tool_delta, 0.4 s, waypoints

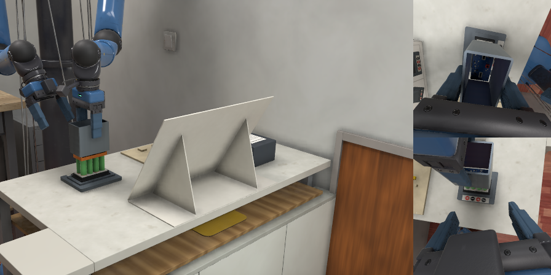R -428 388 1322, 48 84 -25, -46 0 -89, 94. L -324 405 1286, 0 100 1, -70 -1 71, 62. Base. Camera 562, 1 31 95, 100 -4 0

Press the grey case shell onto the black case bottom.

R500500500 L500500552500500500490 B500500500
